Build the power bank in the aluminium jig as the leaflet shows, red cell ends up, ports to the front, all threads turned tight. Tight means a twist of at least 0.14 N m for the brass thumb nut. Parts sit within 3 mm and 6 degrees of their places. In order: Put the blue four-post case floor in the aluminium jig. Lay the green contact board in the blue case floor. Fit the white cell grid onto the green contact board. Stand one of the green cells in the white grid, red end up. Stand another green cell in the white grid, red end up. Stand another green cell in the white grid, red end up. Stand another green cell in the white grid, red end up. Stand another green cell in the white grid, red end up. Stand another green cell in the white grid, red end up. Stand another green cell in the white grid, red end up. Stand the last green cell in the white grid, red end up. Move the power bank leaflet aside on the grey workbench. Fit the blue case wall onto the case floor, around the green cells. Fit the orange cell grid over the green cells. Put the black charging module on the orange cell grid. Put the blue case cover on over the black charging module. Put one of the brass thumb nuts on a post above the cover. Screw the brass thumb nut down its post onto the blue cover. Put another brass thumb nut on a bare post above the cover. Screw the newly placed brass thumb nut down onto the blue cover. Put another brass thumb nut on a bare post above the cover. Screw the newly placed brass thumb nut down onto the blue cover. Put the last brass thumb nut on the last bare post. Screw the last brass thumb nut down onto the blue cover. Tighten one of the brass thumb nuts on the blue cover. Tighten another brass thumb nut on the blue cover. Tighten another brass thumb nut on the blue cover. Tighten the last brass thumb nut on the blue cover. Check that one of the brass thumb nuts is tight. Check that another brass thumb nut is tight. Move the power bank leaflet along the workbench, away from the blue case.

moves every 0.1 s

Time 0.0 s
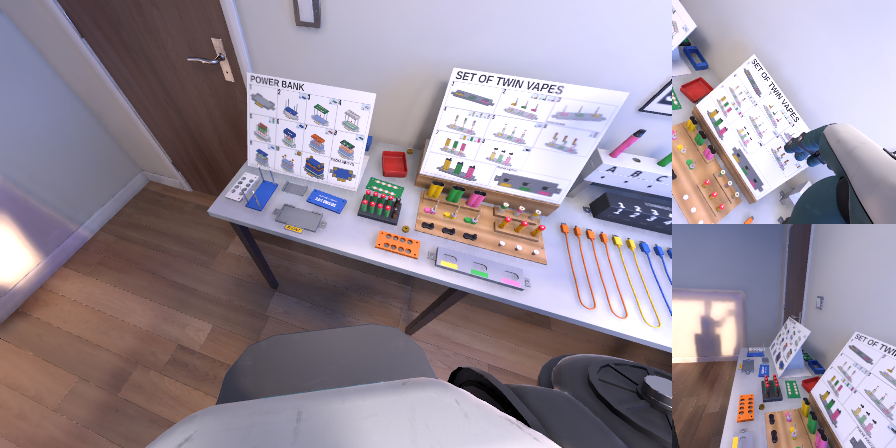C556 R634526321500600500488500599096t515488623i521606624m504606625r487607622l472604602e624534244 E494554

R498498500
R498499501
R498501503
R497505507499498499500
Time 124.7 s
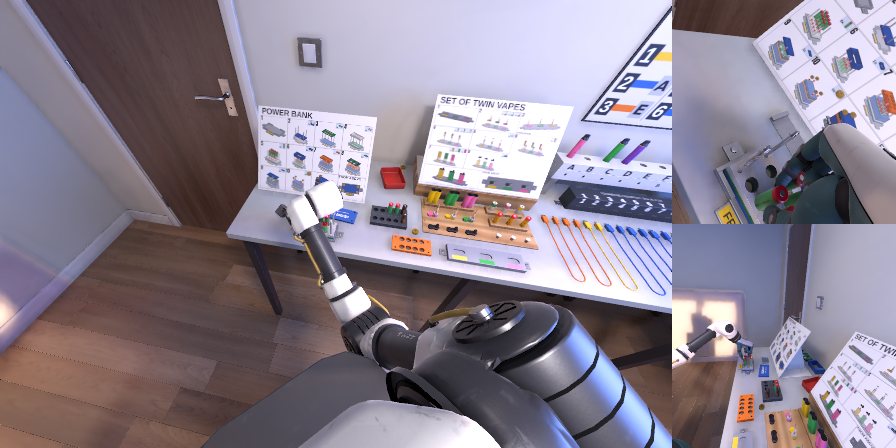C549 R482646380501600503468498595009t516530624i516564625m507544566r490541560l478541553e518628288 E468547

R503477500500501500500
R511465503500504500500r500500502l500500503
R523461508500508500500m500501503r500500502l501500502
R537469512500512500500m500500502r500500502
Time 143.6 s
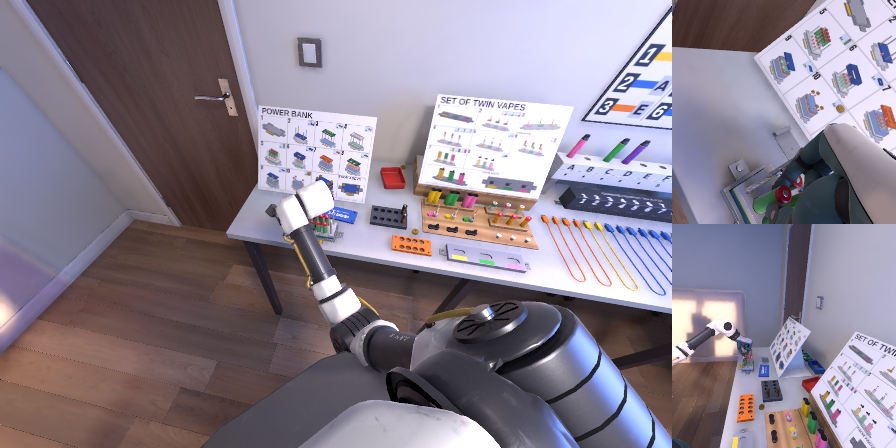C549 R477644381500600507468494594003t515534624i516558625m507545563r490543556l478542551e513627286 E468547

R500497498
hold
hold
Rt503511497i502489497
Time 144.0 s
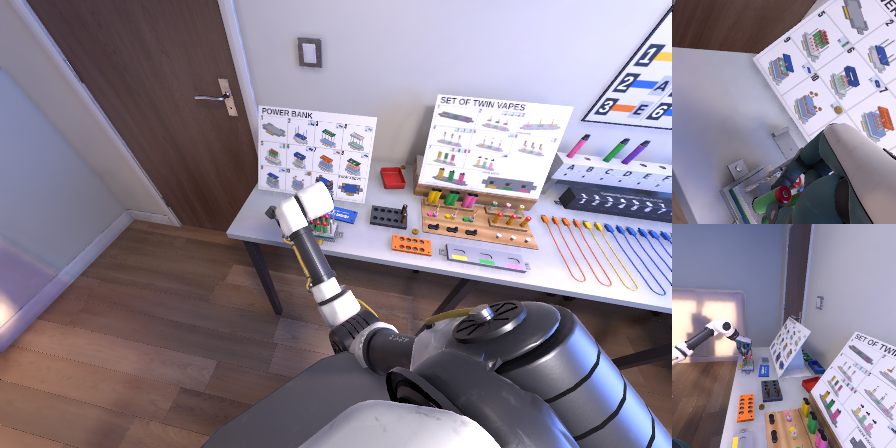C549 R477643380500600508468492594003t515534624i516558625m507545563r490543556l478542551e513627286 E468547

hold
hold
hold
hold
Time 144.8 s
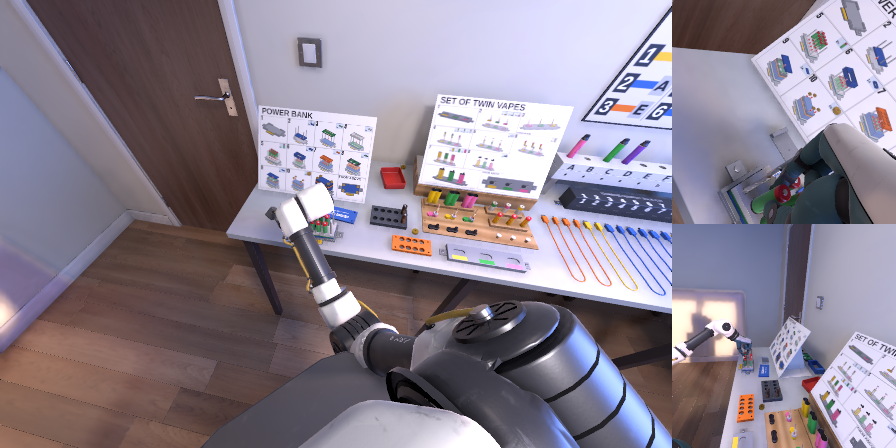C549 R477644381500600510468491594004t517533624i516559626m507545563r490543556l478542551e513627285 E468547

R499502499502500500500
R500504499
R500505499
R500504499
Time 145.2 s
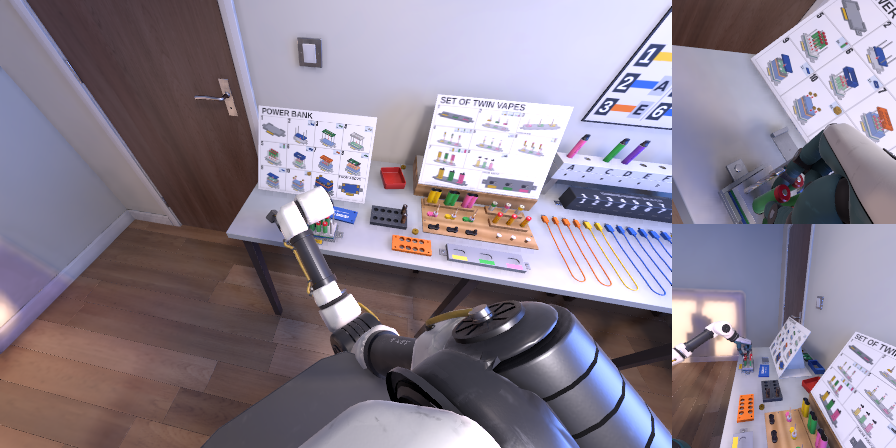C549 R477646381500599512468489594004t516533624i517559626m507545563r490543556l478542551e513628284 E468547

R500504498
hold
hold
Rt501509498i501491497
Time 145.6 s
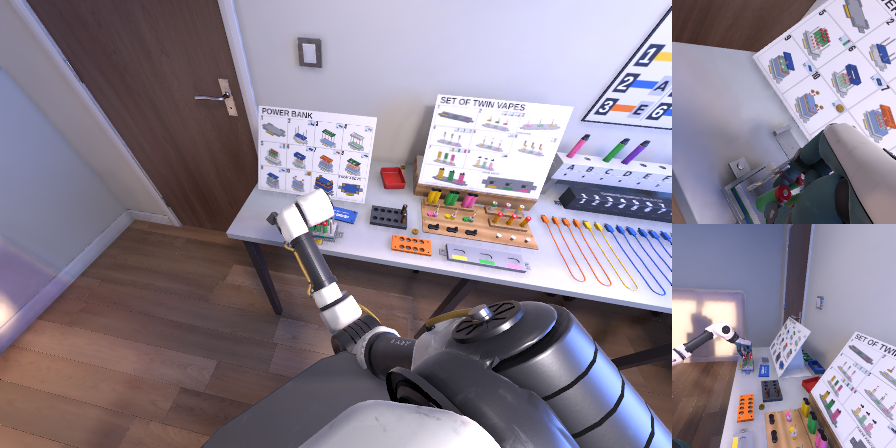C549 R477647381500599512468489594004t516533624i517559626m507545563r490543556l478542551e514628284 E468547

Rt500503499i500497499
Rt500499500i500501500
Rt500497500i500503500
Rt500495500i500504500
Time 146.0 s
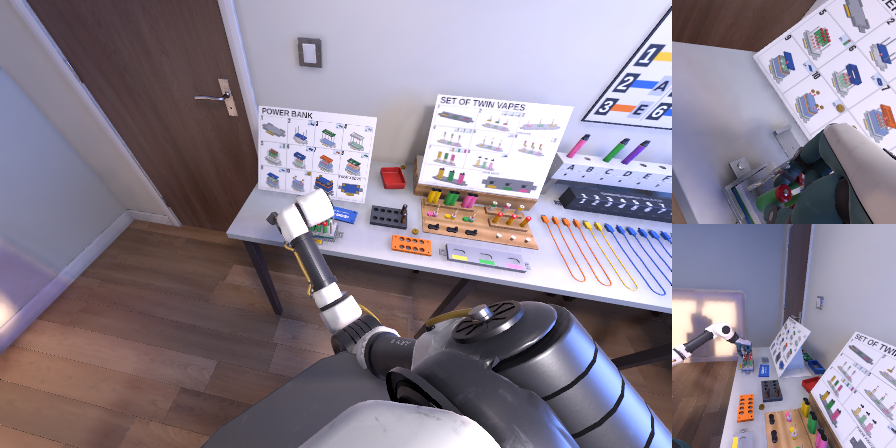C549 R477647381500599512468489594007t516531624i516561626m507545563r490543556l478542551e514628284 E468547

hold
Rt500499500i499504500m500500502r500499502l500499501
Ri499502499m500497504r500497503l501498505
R499495499m500499507r500498506l500499504
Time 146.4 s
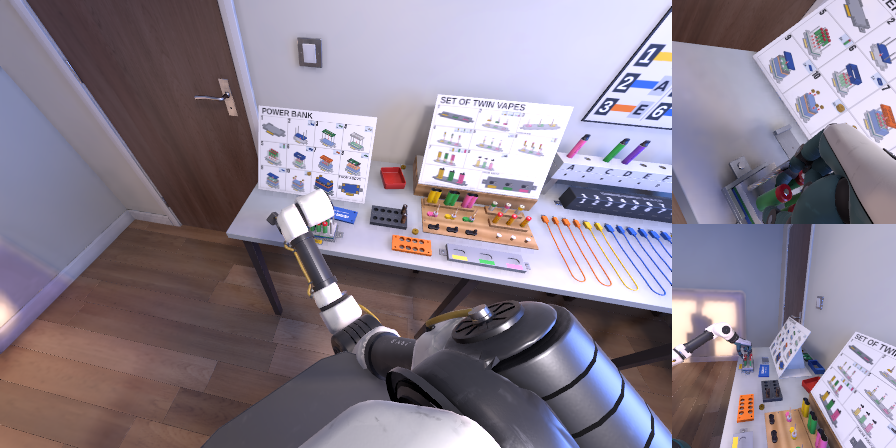C549 R477647381500599512468489594010t516529624i516565626m507543565r490541558l478540553e514628284 E468547

R499482499t499501500m500500504r500499504l501498504
R500467499m500500503l500499504
R501453499m500501504r500500502l501499504
R503447501499501500500i500499500r500500502l500500503
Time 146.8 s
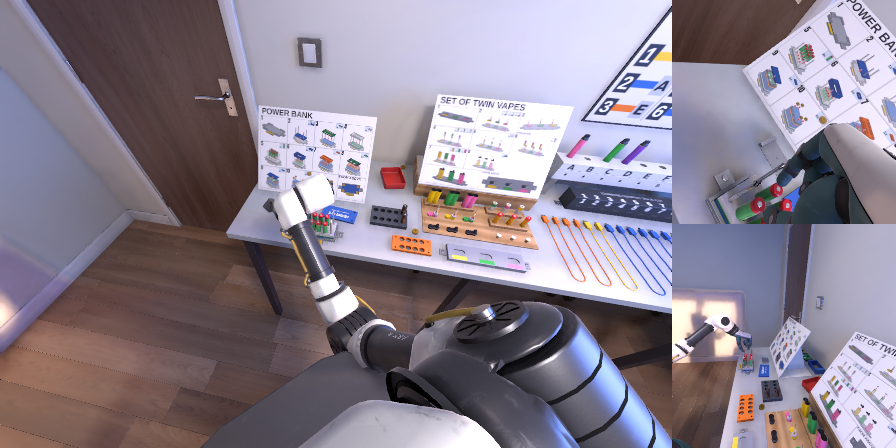C549 R477633381500599512468489594010t515530624i515565625m507543571r490540562l479539558e511626287 E468547

R509445505499503500500m500501504r500500502
R518449509498505500500r500500502l500500501
R530457515498507500500r500500502
R540468521497509500500r500500502
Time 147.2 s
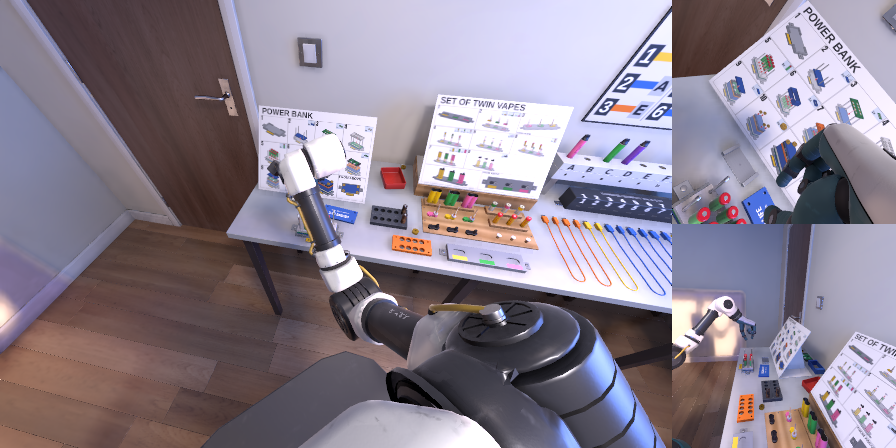C549 R487614386501600509475491596010t515530624i516564625m507544574r490540565l478539559e512620300 E468547

R546482524496511501500
R547490525496512501500
R548495525496512501500
R547496525496512501500
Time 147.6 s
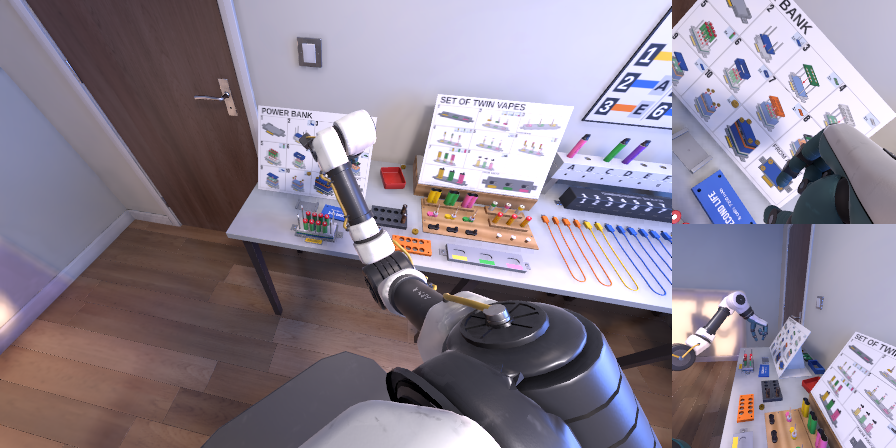C549 R506611397500600503492497600010t515530624i516564625m507544574r490540566l478539559e529614312 E468547

R541498521497511501500
R530498516498508500500
R517498508
hold
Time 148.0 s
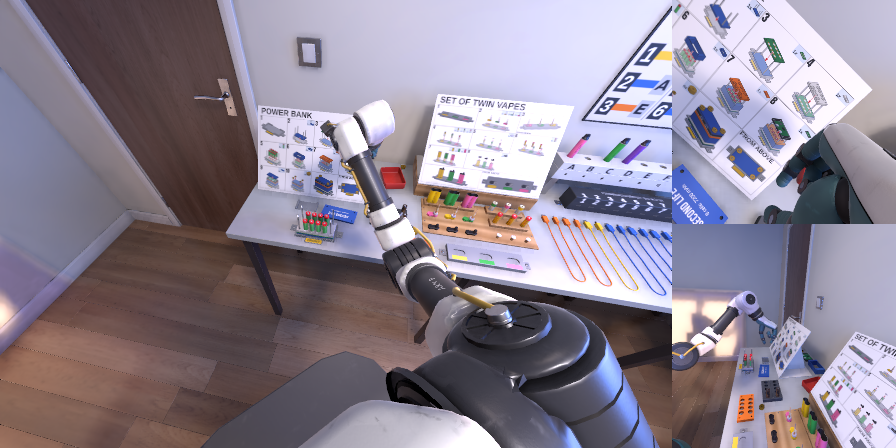C549 R517611403500600500501500600010t515530624i516564625m507544574r490540566l478539559e539609317 E468547

hold
hold
hold
R500498499500501500500t500499500i499502500m499500501
Rt500490502i500512503m499501511
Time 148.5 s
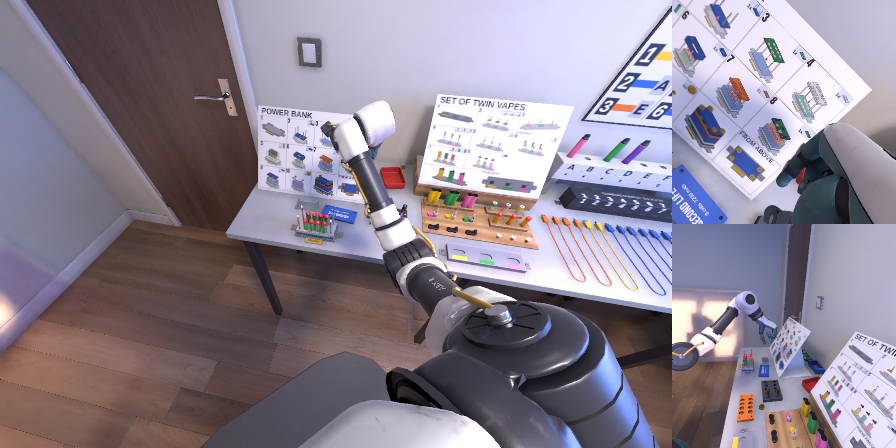C549 R517611403500600500502500600010t515529624i515565625m506544574r490540566l478539559e539609317 E468547

Rt500475502i501525502m498513534
Rt500465500i504533500m498543548
Rt500468497i508529497m499557539
Rm502544517
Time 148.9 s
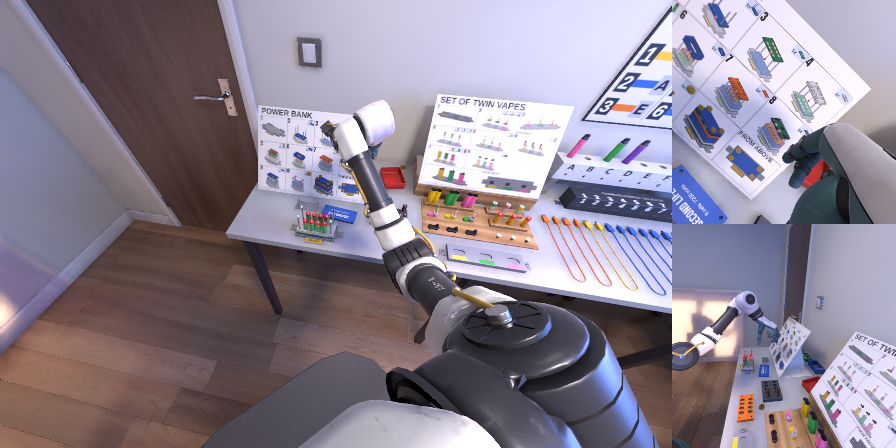C549 R517611403500600500502500600065t515501626i518594627m504568618r490540566l478539559e539609317 E468547

Rm502526502
hold
hold
hold
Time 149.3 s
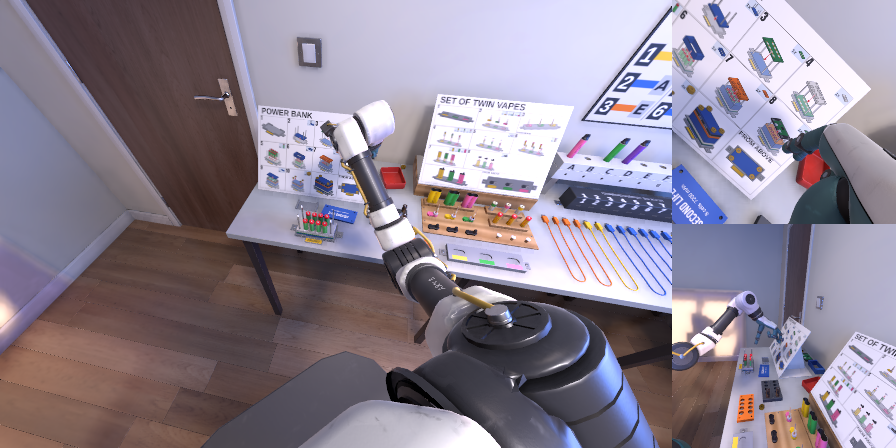C549 R517611403500600500502500600096t515488623i523604625m506605626r490540566l478539559e539609317 E468547

B502500501
B509501506
B518503513
B527504519
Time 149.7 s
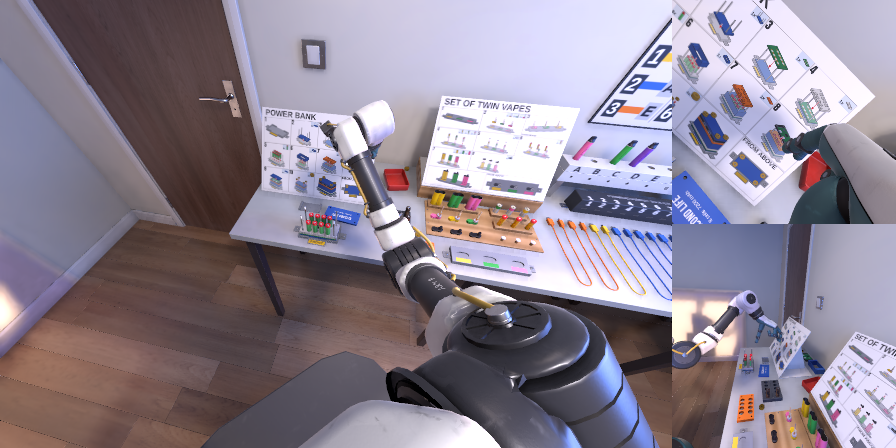C549 R516611403500600500502500600096t515488623i523604625m506606625r490540566l478539559e537609319 E468547

B535505523
B541506527
B543507530
B544507531
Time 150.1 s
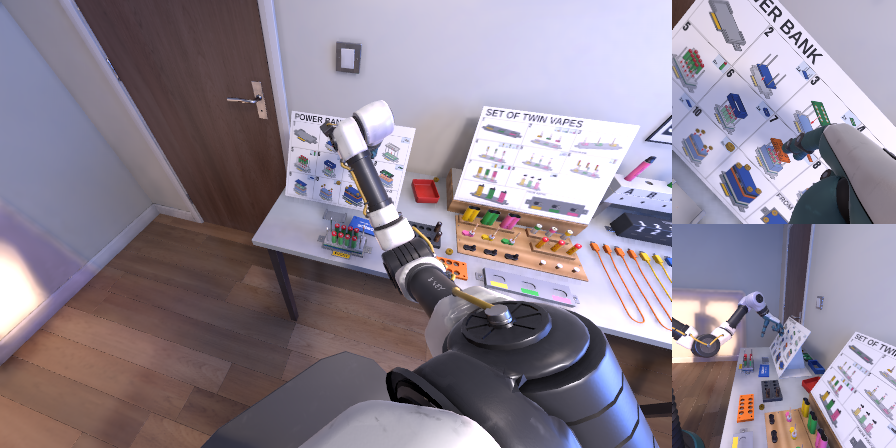C549 R516611403500600500502500600096t515488623i523604625m506606625r490540566l478539559e536609320 E468547

B543507530
B539506527
B533505523
B526504518
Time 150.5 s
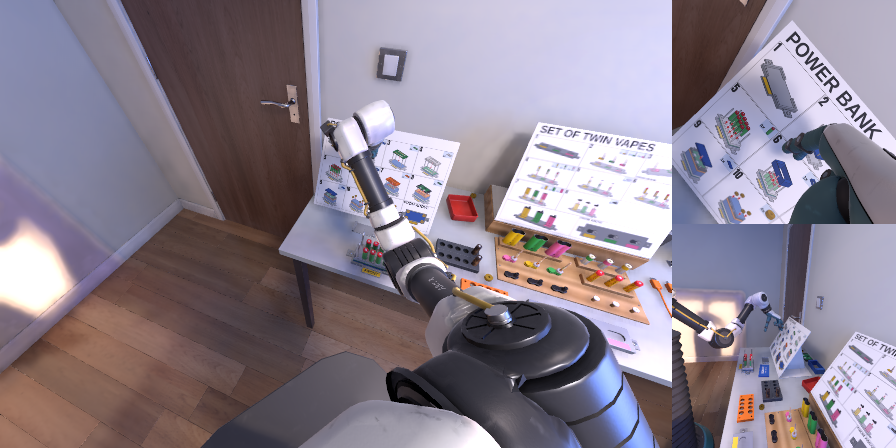C549 R517611402500600500502500600096t515488623i523604625m506606625r490540566l478539559e540609316 E468547

B517502511
hold
hold
hold
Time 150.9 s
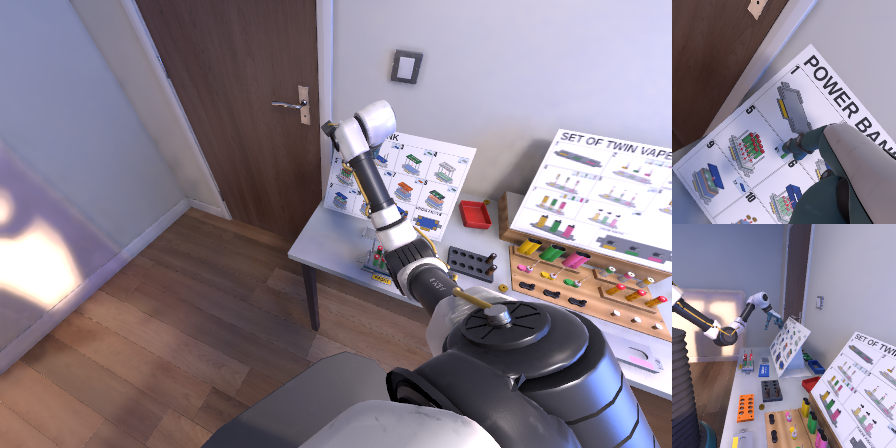C549 R518611402500600500502500600096t515488623i523604625m506606625r490540566l478539559e540609316 E468547

hold
hold
hold
hold
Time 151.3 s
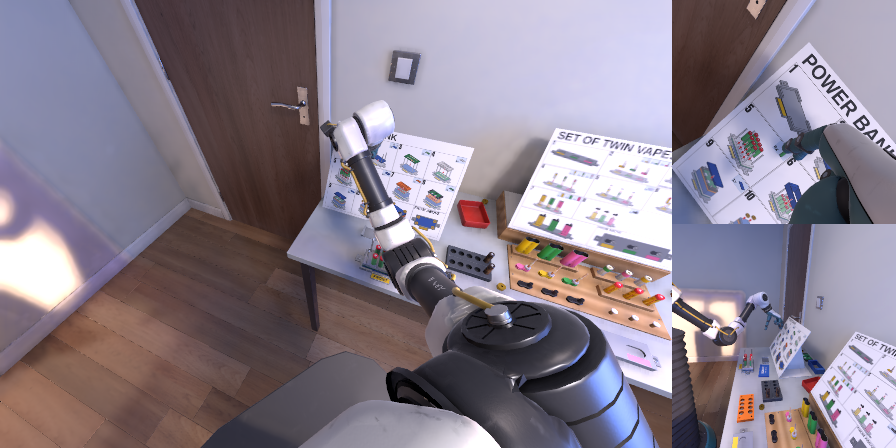C549 R517611403500600500502500600096t515488623i523604625m506606625r490540566l478539559e539609317 E468547

hold
hold
hold
hold
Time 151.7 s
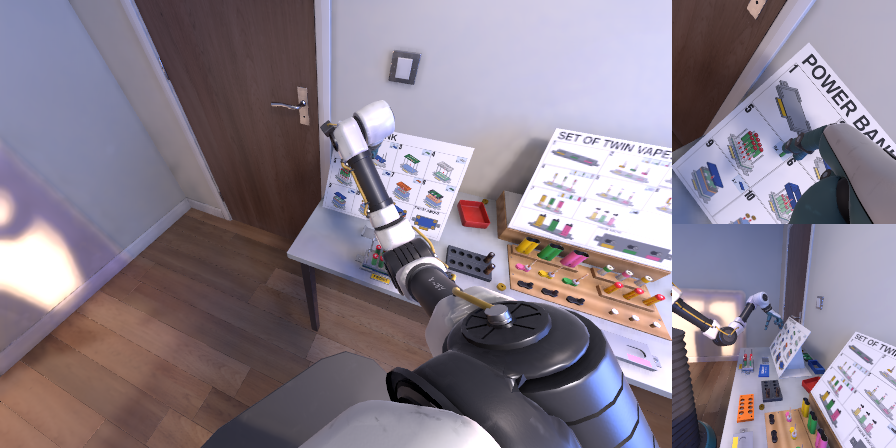C549 R517611403500600500502500600096t515488623i523604625m506606625r490540566l478539559e539609317 E468547

R501482500t500516502i500488501m500489500
R503466501500501500500
R512453505499503500500t500514501i500489500m500489500
R521452510497505500500t500509499i501492499m500488500
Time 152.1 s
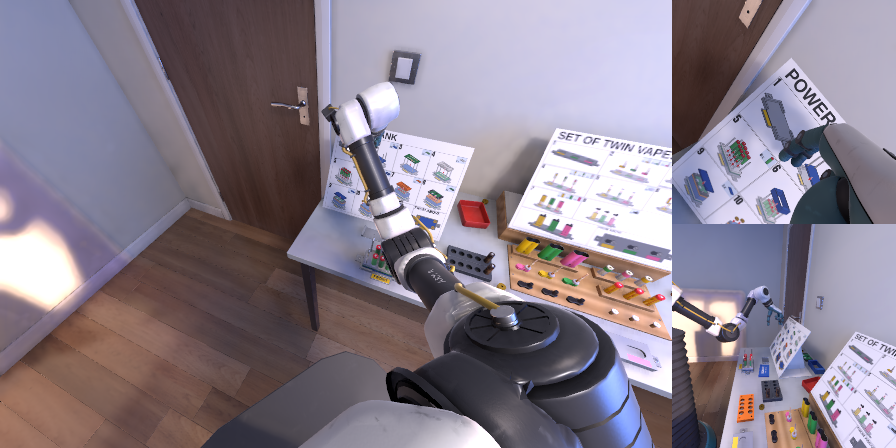C549 R519600404500600499504501600075t515503625i523592626m506595625r490540566l478539559e538603322 E468547

R533460517496508501500t500509500i501491500m500488500
R541471522495510501500t500511500i500489500m500488500
R548483525494512501500t500501500i500498500m500496500
R549491525495512501500t500504499i500499499r500500499l501500499
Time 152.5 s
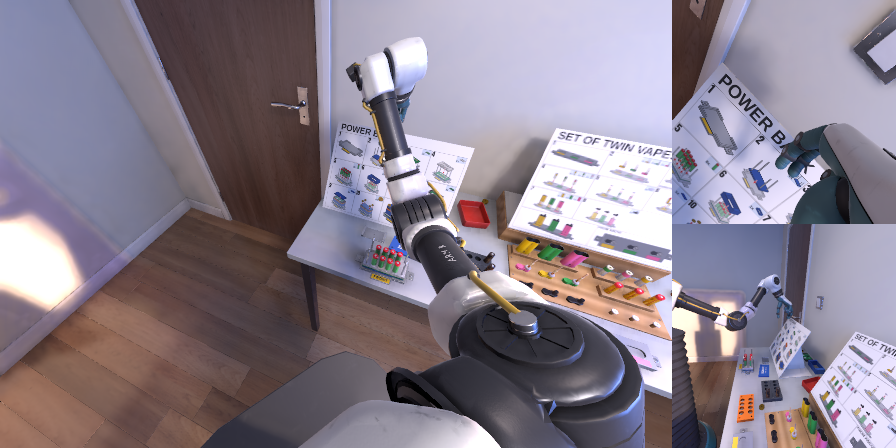C549 R532589411498600493515507599054t515513625i524582626m506582626r490540566l478539559e541588332 E468547

R549496526495512501500i500495500m500495500r500500501l501500500
R547498525495512501500t500503500i500495500
R538502520496510500500t500503500i500495500r500500501
R527507514498507500500t500504500i500499500m500499499r500500499
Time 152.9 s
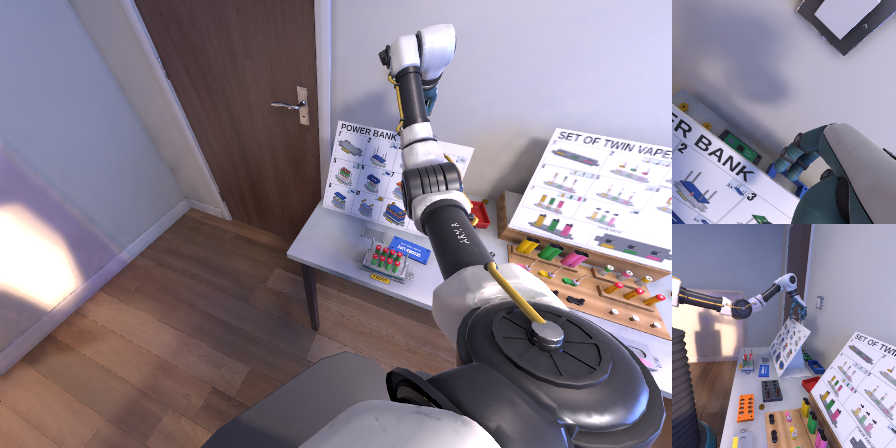C549 R552588422494599485531516594048t515515624i524578626m506578626r490540566l479539559e543573337 E468547

R515506507t500502500i500499500m500499500r500500499
Rt500502500i500498500m500497500
Rt500499500i500499500m500499500
hold
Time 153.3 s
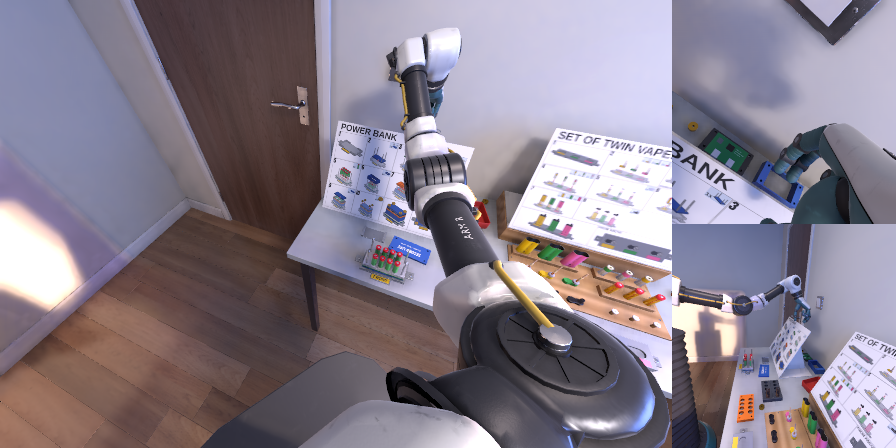C549 R557590425493598484535517592043t515518624i524576625m506575625r490540566l479539559e543570337 E468547

hold
hold
hold
R499498497
hold
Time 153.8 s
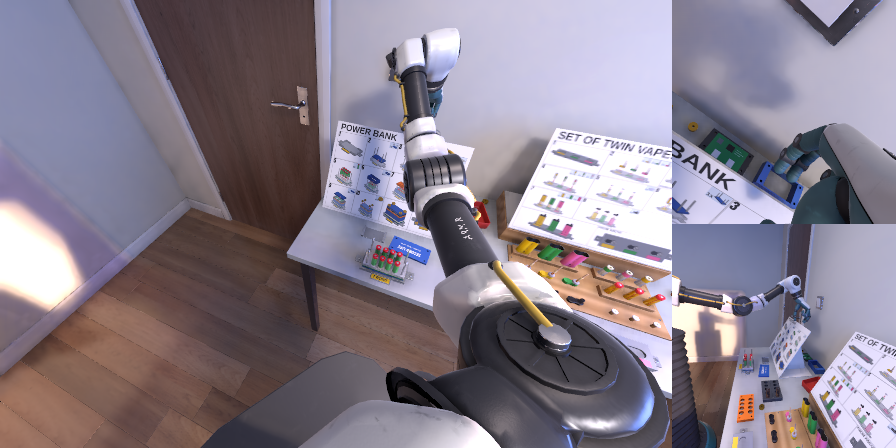C549 R557590425494599484535517592044t515517624i524576625m506576625r490540566l479539559e543571337 E468547

hold
hold
R499505496
R498512495499501500500
R498516495
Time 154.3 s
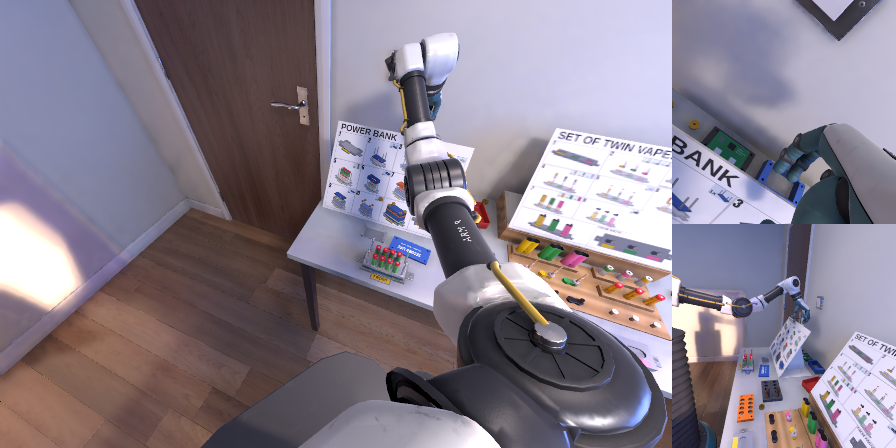C549 R557593424494598484536518592044t515517624i524576625m506576625r490540566l479539559e544573337 E468547

R498514495
R498514495
R498512495
R499507496
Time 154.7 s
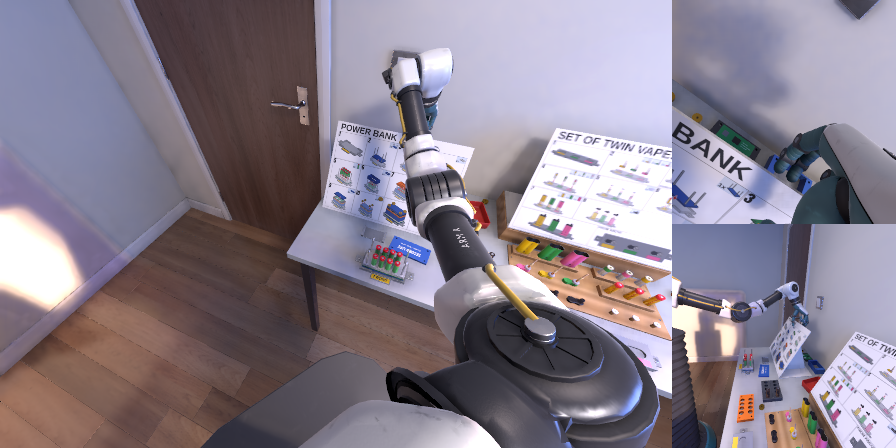C549 R556599423494598483536518592044t515517624i524576625m506576625r490540566l479539559e545579335 E468547

hold
hold
Rt500505500i500495500m500495500
hold
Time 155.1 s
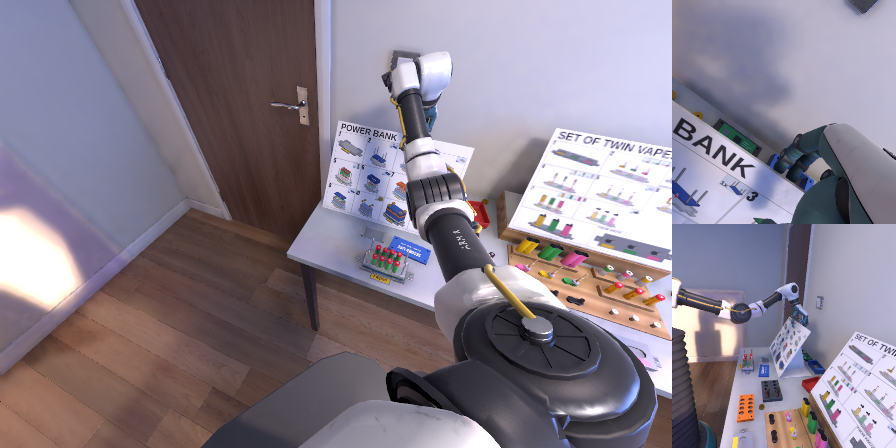C549 R556600423493598483536518592040t515519624i524574625m506574625r490540566l479539559e546579335 E468547

Ri500495500
Rt500504500i500495500m500495500
Rt500504500i500495500
Ri500495500m501495500
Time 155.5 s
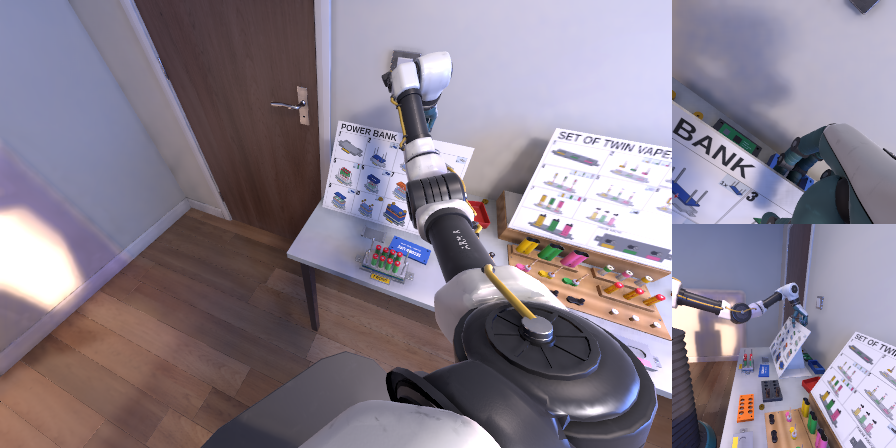C549 R556600423493598483536518592029t515524624i524567625m506568625r490540566l479539559e546579335 E468547

Rt500504500i500495500m501495500
Rt500504500i500495500m500495500
Rt500504500i500495500m500495500
Rt500504500i500494500m500495500
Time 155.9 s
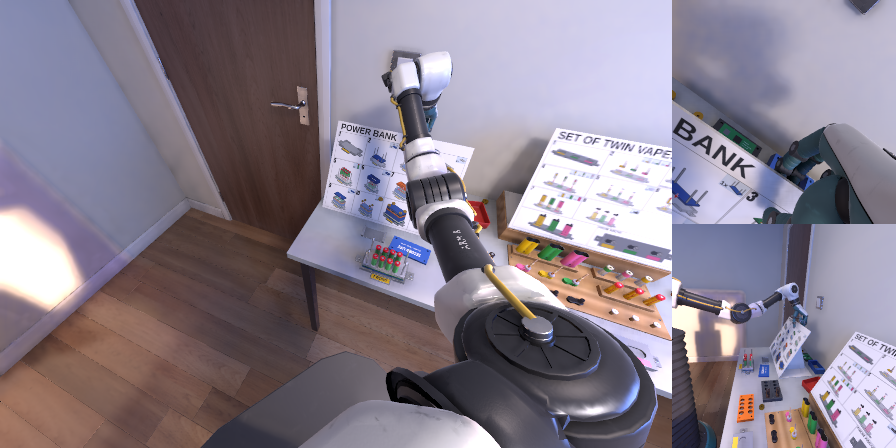C549 R556600423493598483536518592019t515528624i524561626m506562625r490540566l479539559e546579335 E468547

Rt500504500i500494500m500495500
Rt500504500i500494500m500495500
Rt500504500i500494500m500495500
Rt500505500i500494500m500495500
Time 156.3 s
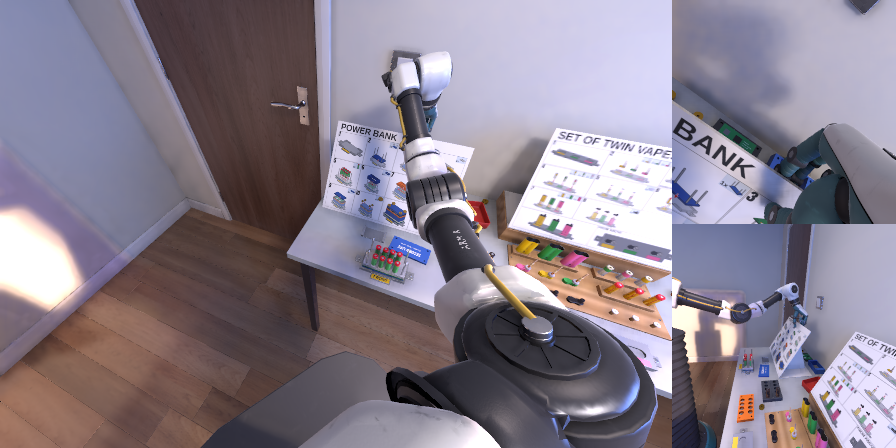C549 R556600423493598483536518592007t515533624i524554626m507556625r490540566l479539559e546579335 E468547

Rt500505500m500495500
Rt500505500m500495500
Rt500501500i499497499m500499500
Rt500507498i498494498m499498498l500500499
Rt501513495i498491496m499495496r500500497l500500498
Rt502517493i497490496m499493496l500500497
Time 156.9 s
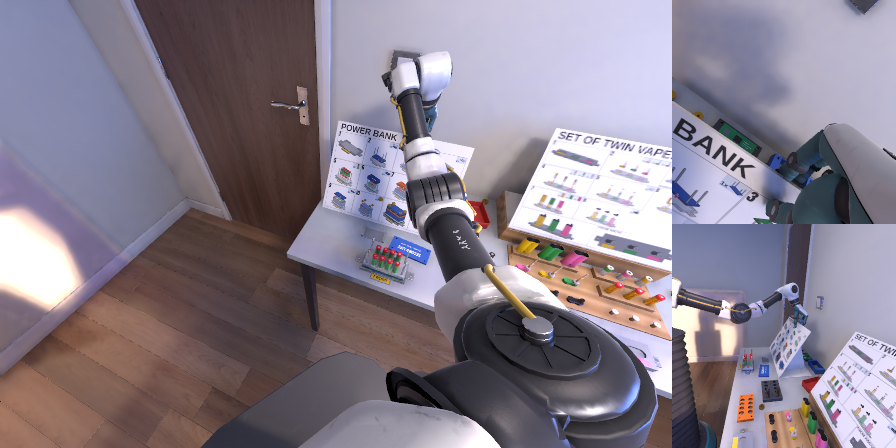C549 R556600423493598483536518592000t515536624i524551626m506551625r490540565l479539559e546579335 E468547

Rr500500497
Rt501517494r500500497l501501497
Ri498490496r500500497
Rr500500497l501501498
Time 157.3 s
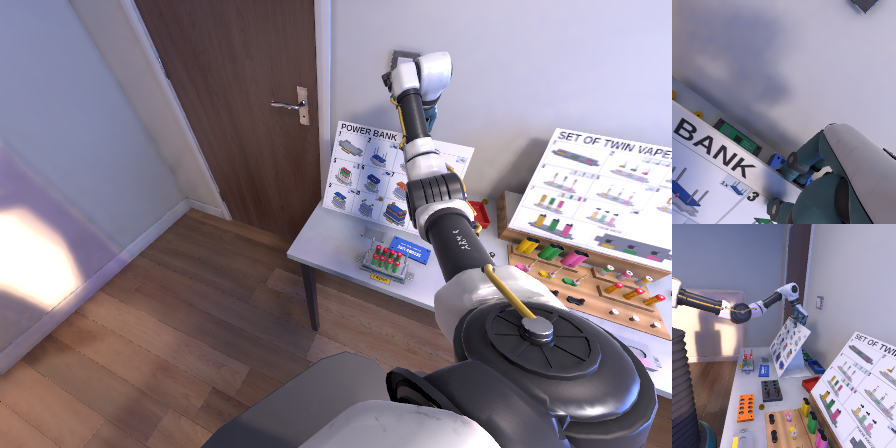C549 R556600423493598483536518592000t515537624i523550625m506551624r490540561l479540555e546579335 E468547

R500497499r500500497l500500498
hold
Rr500501497l500500498
hold
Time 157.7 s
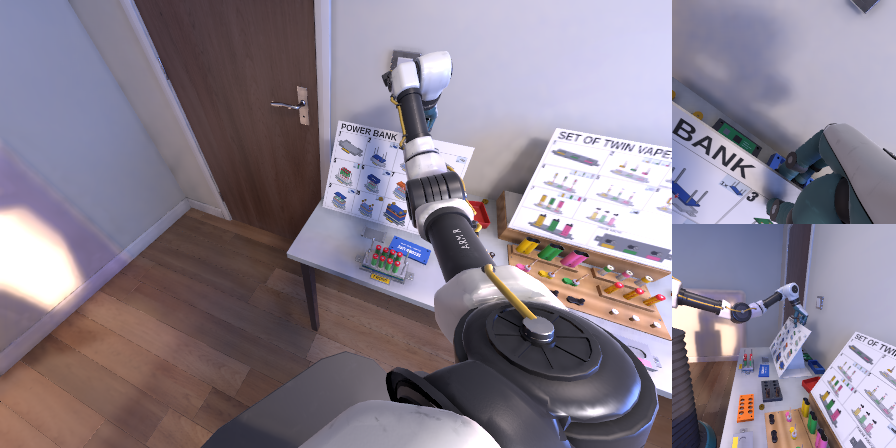C549 R556600423493598483536518591000t515537624i525550625m506551624r491540558l479540553e546579335 E468547

hold
R497492489505500498500r499501499l500501499
R493488480508500497500
R491486474509500496500
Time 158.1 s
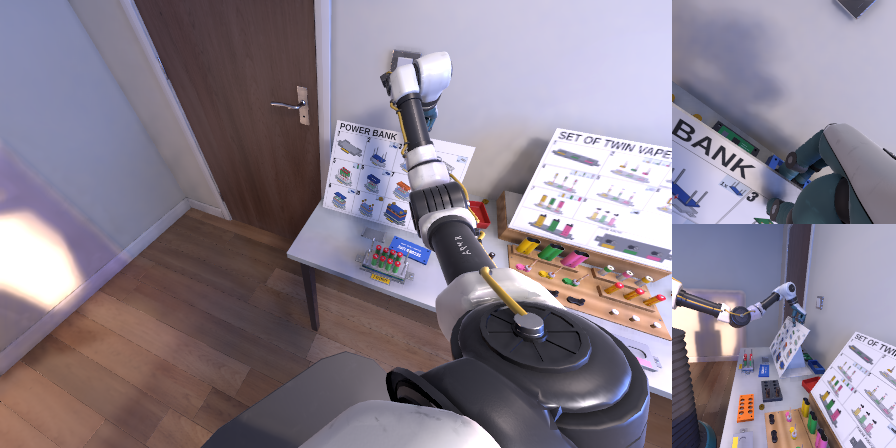C549 R555598420496599489537512592000t515537624i525550625m506551624r490542556l479541551e550585331 E468547

R491487474509500496500r500502499l500501499
R490488474510499496500
R490487474509499496500
R491483477508500497500
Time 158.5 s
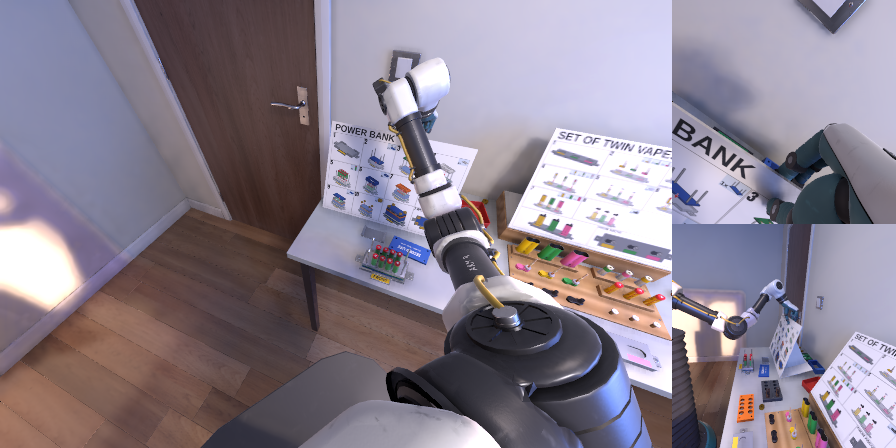C549 R551594411501600502536498593000t515537624i525550625m506551624r490543556l478542550e558594324 E468547

R493476481506500498500
R495468488504500499500
R498462495
R499463498
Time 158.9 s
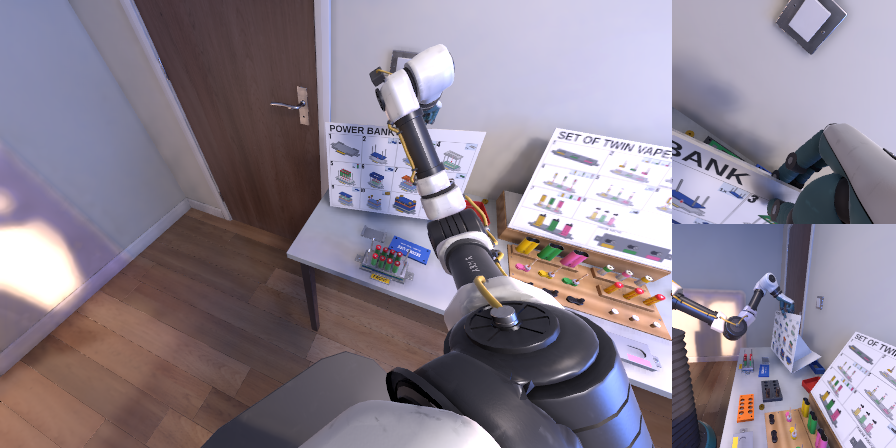C549 R549583406503600508536491593000t514537624i525549625m506551624r490543556l478542550e558593325 E468547

R499468499
R499480498
R500490498
hold
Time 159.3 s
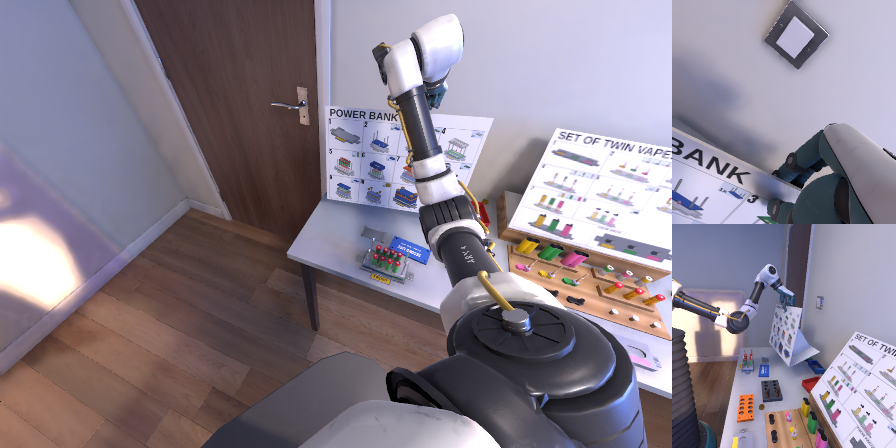C549 R550575406503600508536492593000t514537624i525549625m506551625r490543556l478542550e554589329 E468547

Rt503517494
hold
hold
hold
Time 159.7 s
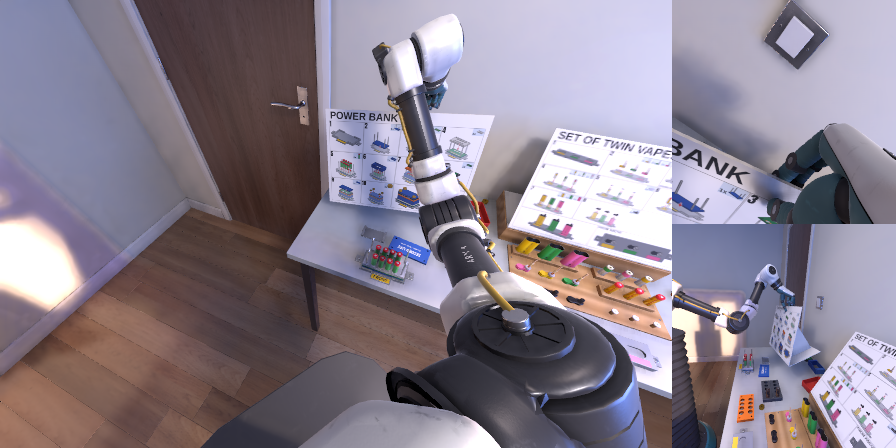C549 R550575406503600508536492593000t515537624i525549625m506551625r490543556l478542550e554589329 E468547

hold
hold
R499498499
hold
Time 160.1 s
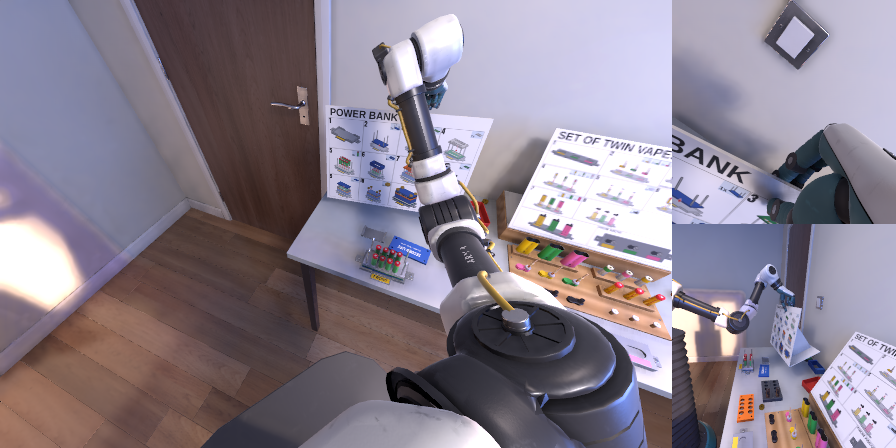C549 R550575406503600508536492593000t515537624i525549625m506551625r490543556l478542550e554589329 E468547

R499497498
hold
hold
R499497498
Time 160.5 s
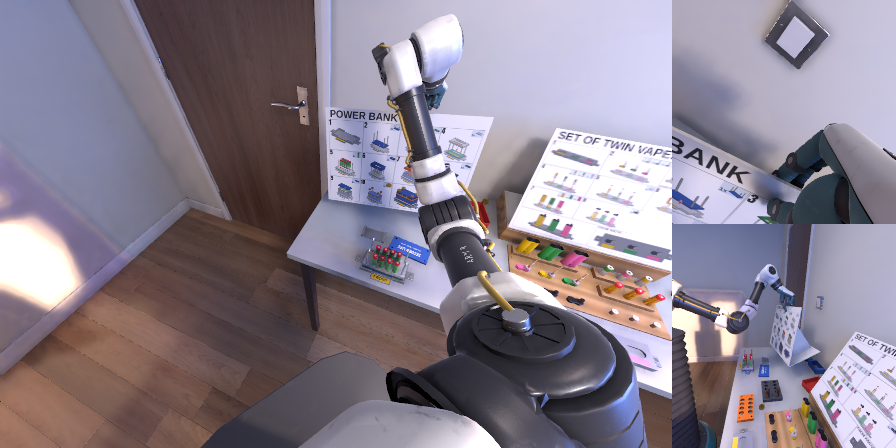C549 R549575406503600508536492593000t515537624i525549625m506551625r490543556l478542550e554589329 E468547

R498497498500499500500
R497497497500498500500
R496497497500497500500
R496497496500496500500t504517493i496490496m500494497
